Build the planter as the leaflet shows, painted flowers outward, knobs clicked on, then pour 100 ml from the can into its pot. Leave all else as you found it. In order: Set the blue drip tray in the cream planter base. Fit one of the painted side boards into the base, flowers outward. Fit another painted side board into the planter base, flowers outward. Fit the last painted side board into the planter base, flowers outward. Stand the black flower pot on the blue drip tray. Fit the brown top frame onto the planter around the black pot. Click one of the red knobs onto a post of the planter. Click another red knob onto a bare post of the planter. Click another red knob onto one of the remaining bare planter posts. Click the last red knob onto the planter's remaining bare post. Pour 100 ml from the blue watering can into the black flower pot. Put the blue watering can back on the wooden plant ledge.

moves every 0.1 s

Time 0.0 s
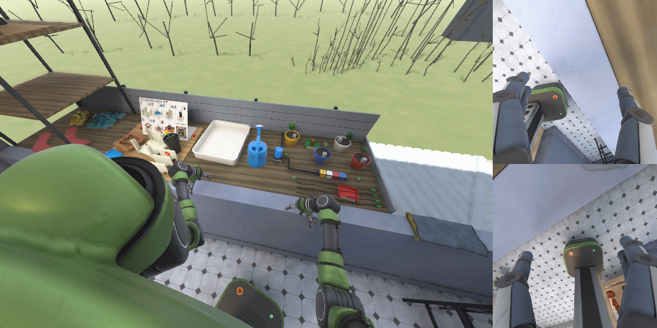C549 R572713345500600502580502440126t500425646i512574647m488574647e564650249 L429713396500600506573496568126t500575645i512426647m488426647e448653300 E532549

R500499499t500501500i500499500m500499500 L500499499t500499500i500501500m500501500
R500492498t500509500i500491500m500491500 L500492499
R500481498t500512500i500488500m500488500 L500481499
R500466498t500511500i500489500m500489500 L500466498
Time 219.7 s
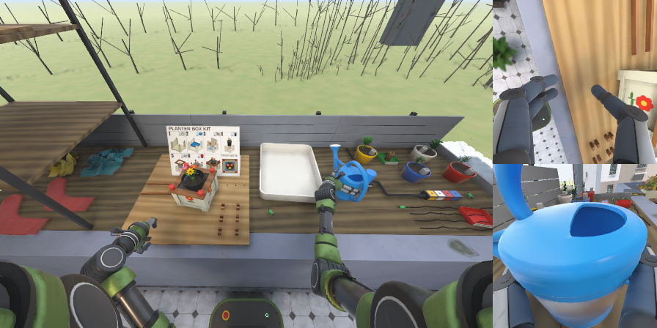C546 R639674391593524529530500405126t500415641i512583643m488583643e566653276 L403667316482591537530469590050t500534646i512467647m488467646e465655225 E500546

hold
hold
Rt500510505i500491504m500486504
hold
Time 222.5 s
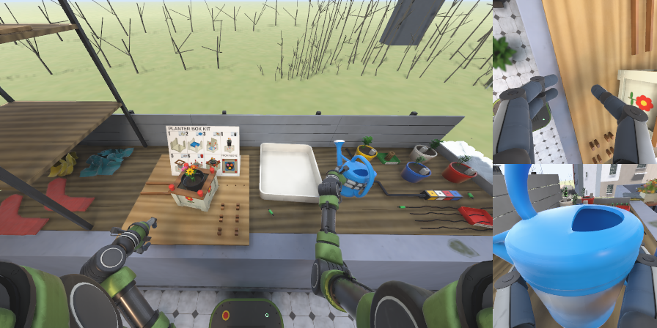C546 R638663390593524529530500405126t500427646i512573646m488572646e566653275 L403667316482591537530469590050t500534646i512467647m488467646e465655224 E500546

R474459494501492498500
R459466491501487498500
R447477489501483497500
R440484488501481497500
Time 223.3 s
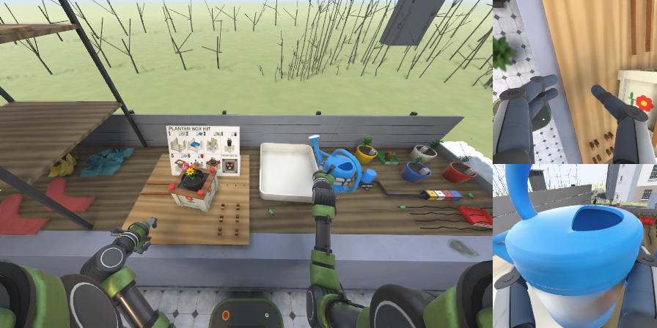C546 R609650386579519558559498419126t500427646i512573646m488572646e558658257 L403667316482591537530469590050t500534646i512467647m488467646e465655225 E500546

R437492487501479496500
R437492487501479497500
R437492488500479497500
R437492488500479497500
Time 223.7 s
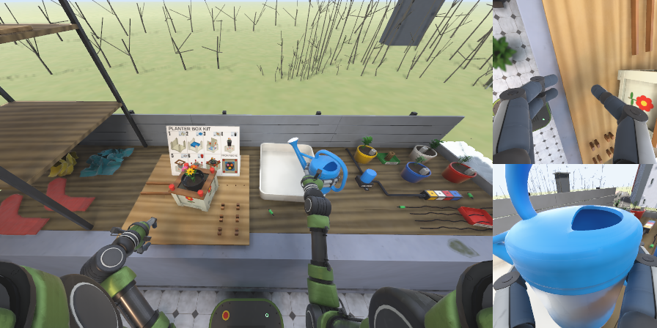C546 R590648383565517574575496434126t500426645i512572646m488572646e556659247 L403667316482591537530469590050t500534646i512467647m488467646e465655225 E500546

R437492489499479496500
R437493489499479496500
R437493489499479496500
R438493489499479497500
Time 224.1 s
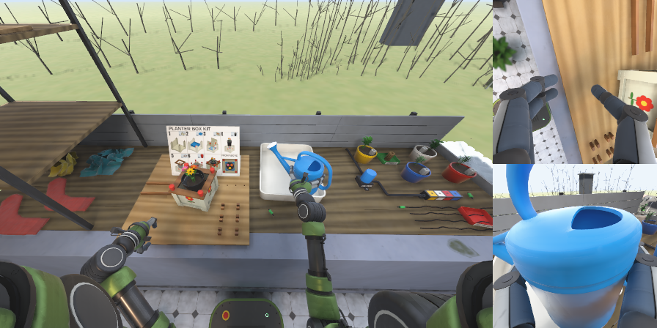C546 R570647381548515586588492453126t500426645i512572646m488572646e556659241 L403667316482591537530469590050t500534646i512467647m488467646e465655225 E500546

R438493488499479497500
R438493489498479497500
R438493489498479497500
R438493489498479497500
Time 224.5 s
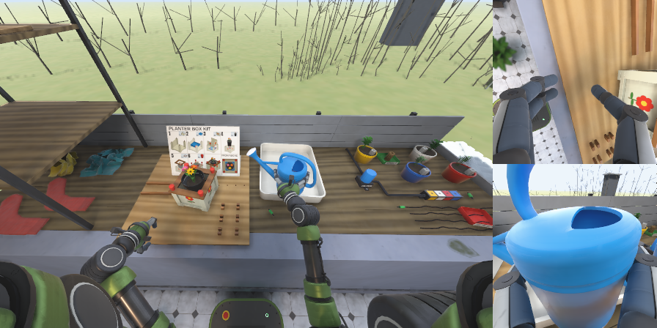C546 R553645378531516594595489471126t500426645i512572646m488572646e556659238 L403667316482591537530469590050t500534646i512467647m488467646e465655225 E500546

R438493489498480497500t500529507i500478506
R438493489497480496500
R439493490497480496500
R441493490497480497500
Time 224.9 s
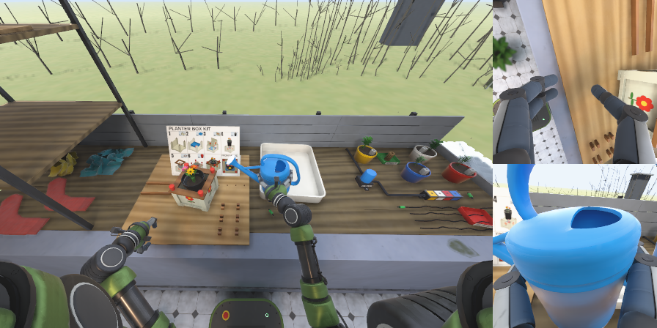C546 R531644375509518598598484494126t500426645i512572647m488572647e557659239 L403667316482591537530469590050t500534646i512467647m488467646e465655225 E500546

R449493491497482497500
R459494492498486498500
R474495495498491499500
hold
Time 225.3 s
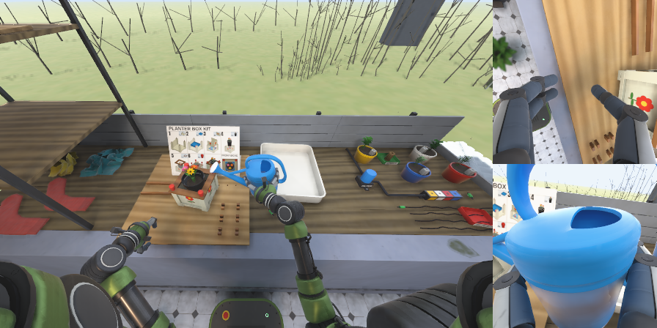C546 R518642373494520598598481510126t500426645i512572647m488571647e556659242 L403667316482591537530469590050t500534646i512467647m488467646e465655225 E500546

hold
R499497498500499500500i500480506
hold
hold
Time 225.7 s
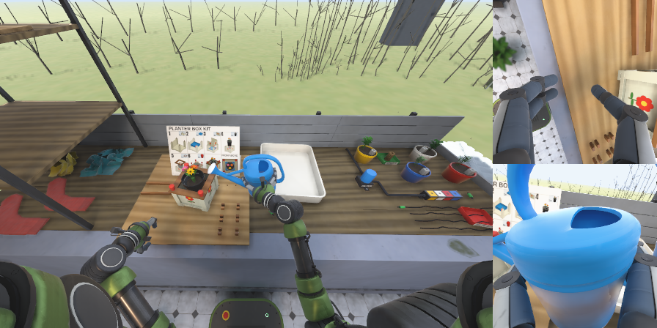C546 R515642373491521597597481513126t500426645i512572647m488571647e556659243 L403667316482591537530469590050t500534646i512467647m488467646e465655225 E500546

hold
hold
R498497499500500499500
R497497499501500498500
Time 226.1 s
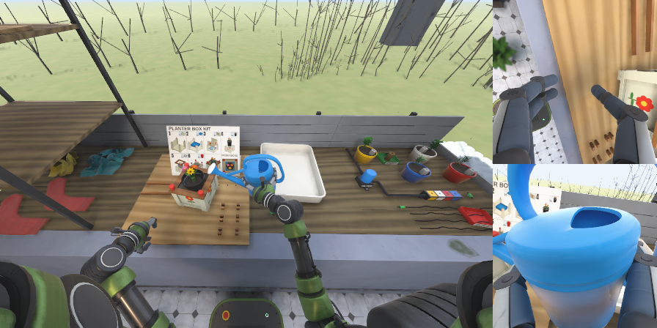C546 R515642373491521597597481513126t500426645i512572647m488571647e556659243 L403667316482591537530469590050t500534646i512467647m488467646e465655225 E500546

R495497499501500497500
R495497498501500497500
R493496498500500497500
R493496498500500496500
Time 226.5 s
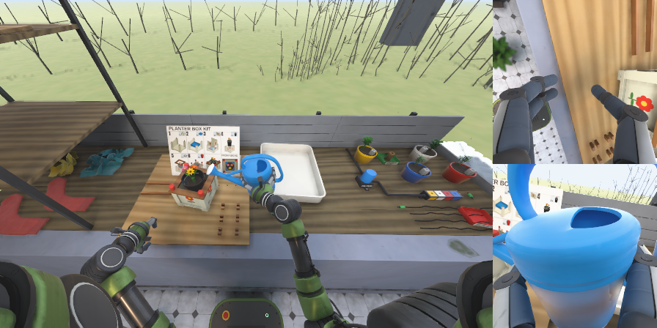C546 R513642373492521597597478513126t500426645i512572647m488571647e556659244 L403667316482591537530469590050t500534646i512467647m488467646e465655225 E500546

R492495498500500496500
R491496498501500495500m500470506
R490496498501500495500
R491496499501500495500
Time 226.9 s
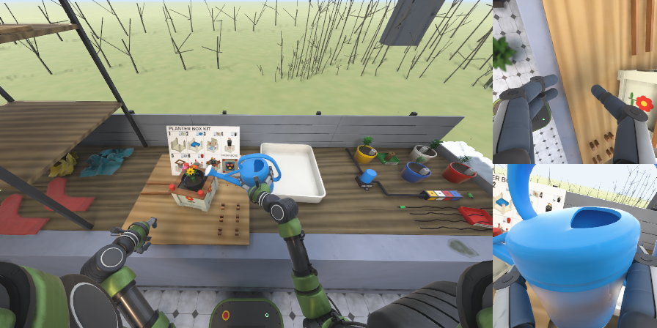C546 R511641373493521597595473513126t500426645i512572647m488571647e556659245 L403667316482591537530469590050t500534646i512467647m488467646e465655225 E500546

R491496499500500495500
R490495499500500496500
R490495499500500495500
R491496498501499496500
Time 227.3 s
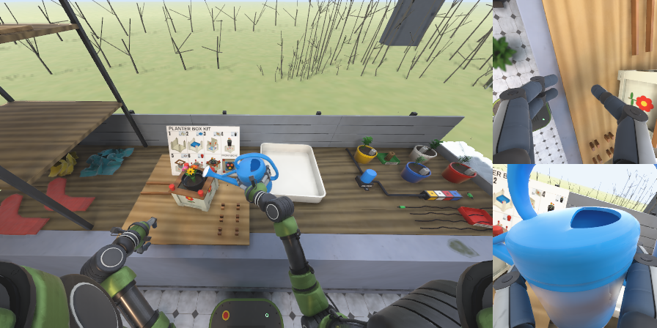C546 R508641373494521597594468513126t500426645i512572647m488571647e555659247 L403667316482591537530469590050t500534646i512467647m488467646e465655225 E500546

R491496498501499496500
R493496498501500496500
R493496498i500481505m500470506
R494496498500500497500
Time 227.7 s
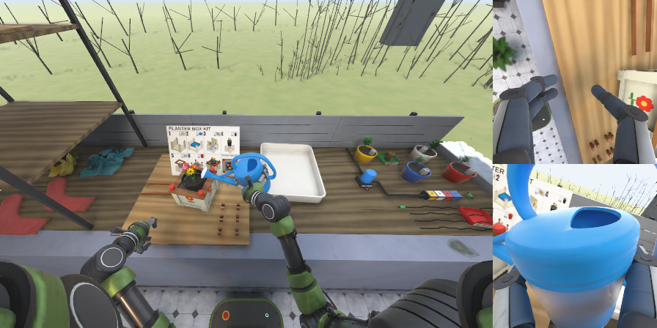C546 R506640373494521598593465513126t500425645i512572647m488571647e554659248 L403667316482591537530469590050t500534646i512467647m488467646e465655225 E500546

hold
R497497499
R499498499500500499500
R499498498
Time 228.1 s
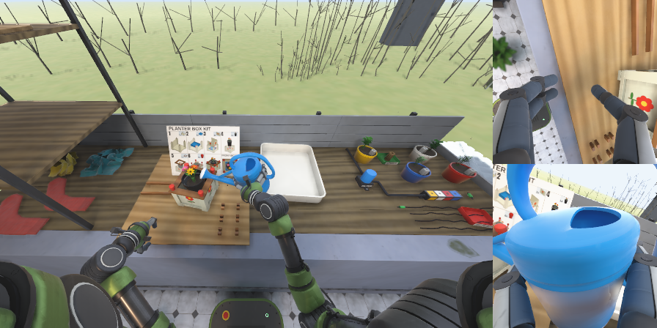C546 R504640373495521598592463513126t500425645i512571647m488571647e554659249 L403667316482591537530469590050t500534646i512467647m488467646e465655225 E500546

R500498498
hold
hold
R500497498
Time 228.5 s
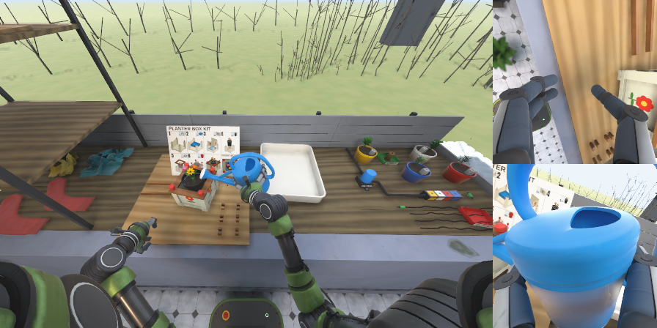C546 R504640373495521598592462513126t500425645i512571647m488571647e554659249 L403667316482591537530469590050t500534646i512467647m488467646e465655225 E500546

R499497498501500499500
R498496498501500498500
R497495499500500497500
R496495499500500496500
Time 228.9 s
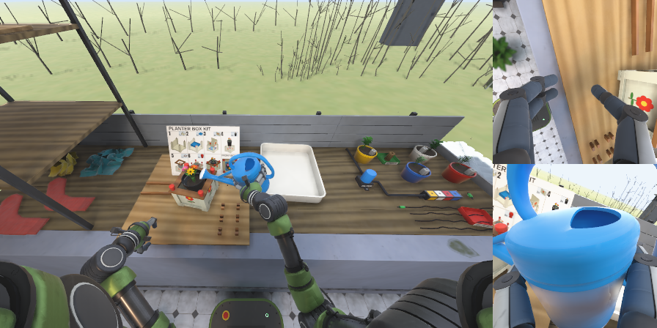C546 R503640373495521598591461513126t500425645i512571647m488571647e553659250 L403667316482591537530469590050t500534646i512467647m488467646e465655225 E500546

R495493499500500495500i500483505m500469506
R495493499500500495500
R495491499500500494500
R495490499500500494500
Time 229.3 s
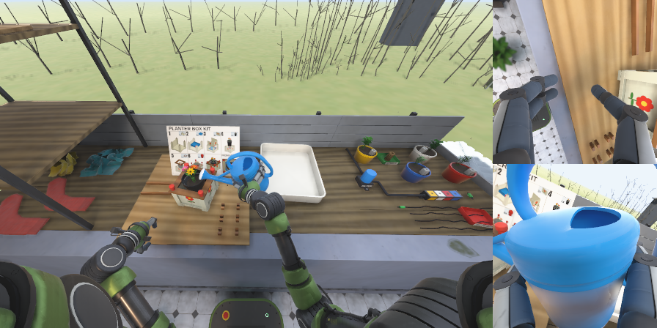C546 R502639373496522598589457513126t500425645i512572647m488571647e552659252 L403667316482591537530469590050t500534646i512467647m488467646e465655225 E500546

R495489498500500494500
R495488498499500494500
R496487499499500495500
R496488499500500495500
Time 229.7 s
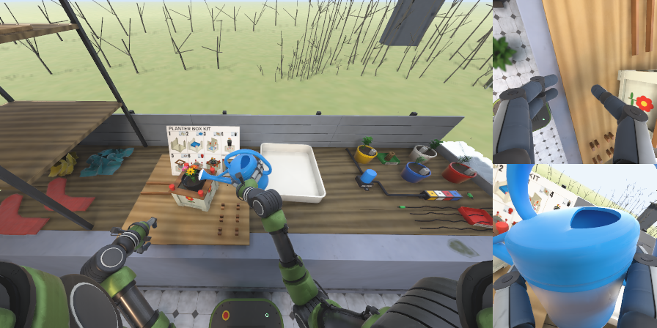C546 R500636373498523597586451513126t500425645i512572647m488571647e550658255 L403667316482591537530469590050t500534646i512467647m488467646e465655225 E500546

R497490499500500496500
R498491498500500497500
R499493498500500498500
hold
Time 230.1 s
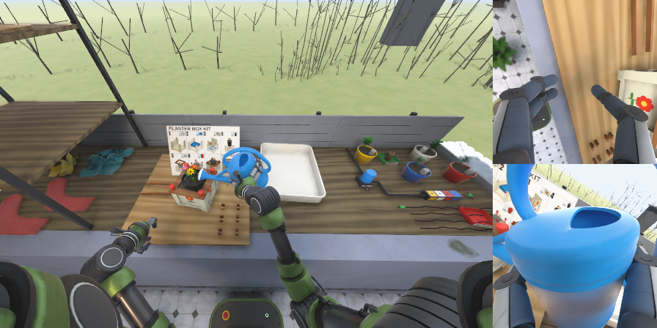C546 R499633373498523597584448514126t500425645i512572647m488571647e549658257 L403667316482591537530469590050t500534646i512467647m488467646e465655225 E500546

R500497498500500499500
hold
hold
hold
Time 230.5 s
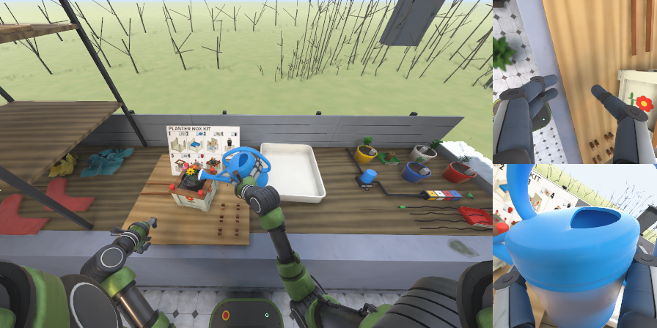C546 R499633373499523597584447514126t500425645i512572647m488571647e549658257 L403667316482591537530469590050t500534646i512467647m488467646e465655225 E500546

hold
hold
hold
Ri500484505
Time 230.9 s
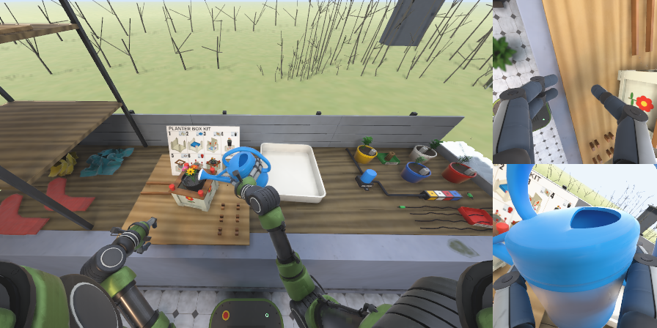C546 R499633373499523597584447514126t500425645i512572647m488571647e549658257 L403667316482591537530469590050t500534646i512467647m488467646e465655225 E500546

hold
hold
hold
hold
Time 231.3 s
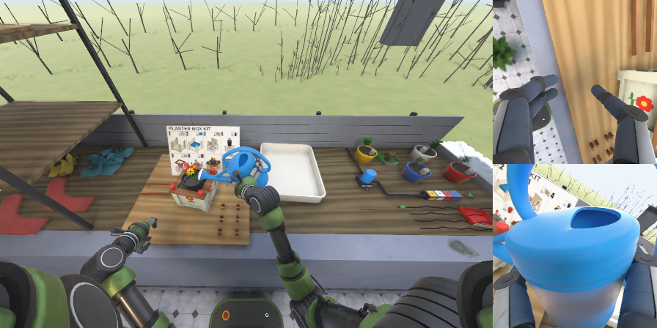C546 R499633373499523597584447514126t500425645i512572647m488571647e549658257 L403667316482591537530469590050t500534646i512467647m488467646e465655225 E500546

hold
hold
hold
hold
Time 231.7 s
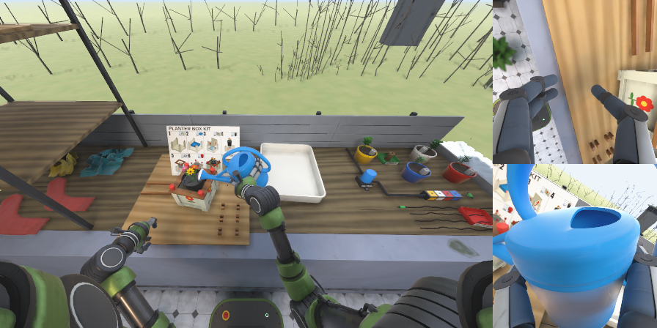C546 R499633373499523597584447514126t500425645i512572647m488571647e549658257 L403667316482591537530469590050t500534646i512467647m488467646e465655225 E500546

hold
hold
R501497498
R500496498500500499500
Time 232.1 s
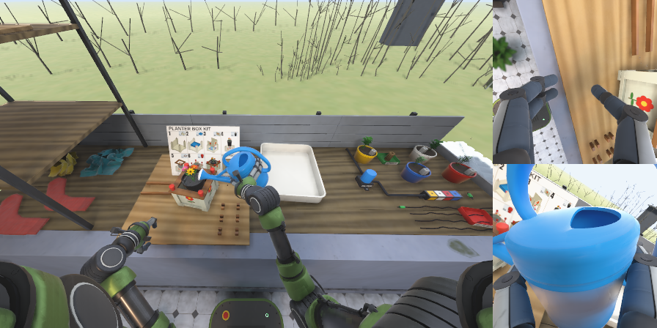C546 R499633373499523597584447514126t500425645i512572647m488571647e549658257 L403667316482591537530469590050t500534646i512467647m488467646e465655225 E500546

R500495498
R500495498500500498500
R500495498t500531507i500485504m500468505
R500495497500501498500
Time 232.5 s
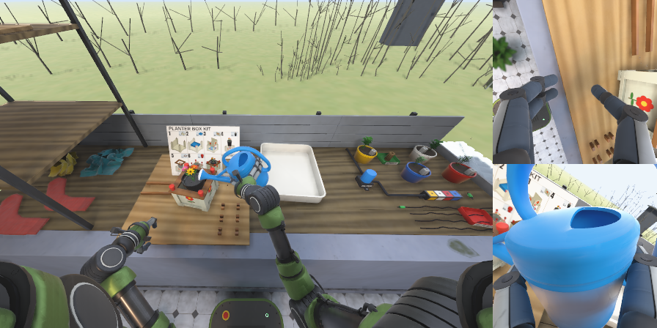C546 R499633373499523597583446514126t500425645i512572647m488571647e548658258 L403667316482591537530469590050t500534646i512467647m488467646e465655225 E500546

hold
hold
R500497498
hold
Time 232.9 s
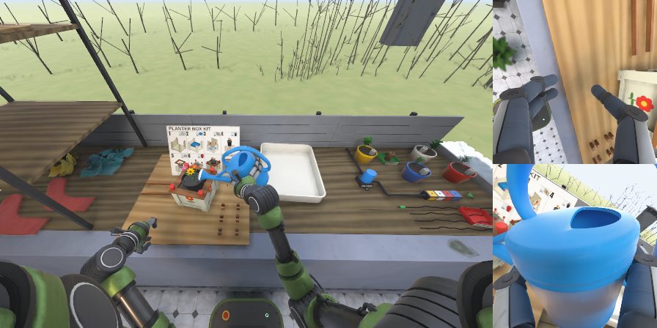C546 R499632373500524597583445513126t500425645i512571647m488571647e548658258 L403667316482591537530469590050t500534646i512467647m488467646e465655225 E500546

hold
hold
hold
R502502498501500502500
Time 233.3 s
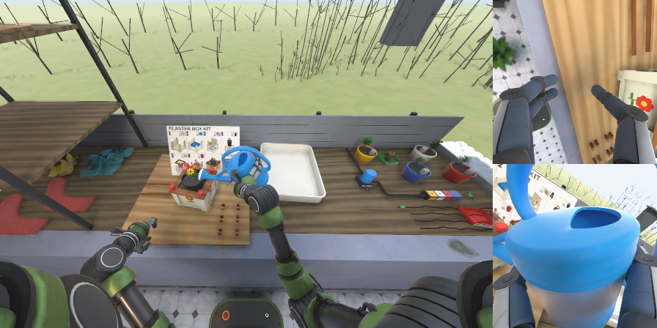C546 R499632373500524597583445513126t500425645i512571647m488571647e548658259 L403667316482591537530469590050t500534646i512467647m488467646e465655225 E500546

R505507498501500505500
R508514497501500509500
R510518497502500512500
R510519497502500512500
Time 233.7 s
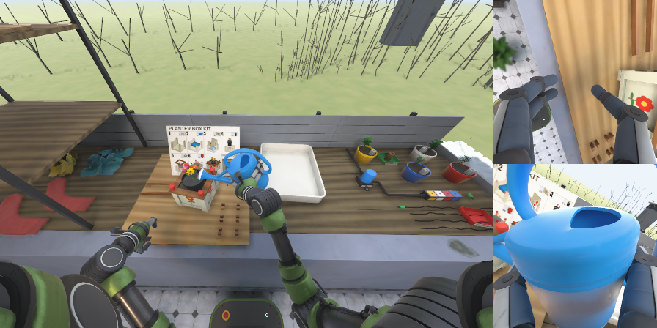C546 R501636373498523597587452513126t500425645i512571647m488571647e551658255 L403667316483591537530469590050t500534646i512467647m488467646e465655225 E500546

R508516498502500511500
R505510498
hold
hold
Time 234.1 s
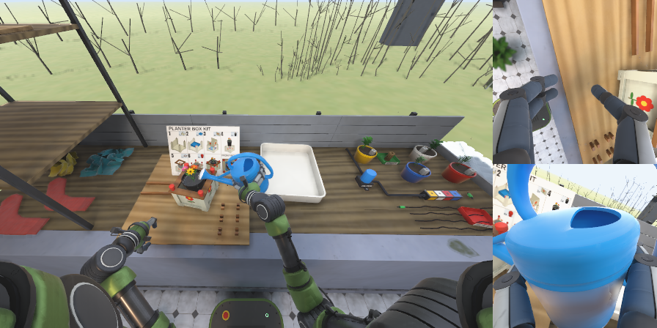C546 R502640373496521598591460512126t500425645i512572647m488571647e553659250 L403667316482591537530469590050t500534646i512467647m488467646e465655225 E500546

hold
hold
hold
hold
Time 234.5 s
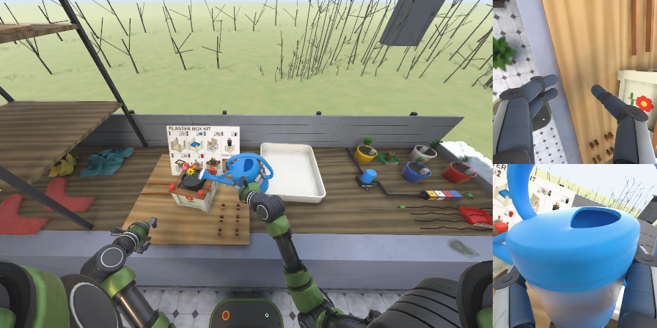C546 R502640373496521598591460512126t500425645i512572647m488571647e553659250 L403667316482591537530469590050t500534646i512467647m488467646e465655225 E500546

hold
Ri500487504m500467506
hold
hold
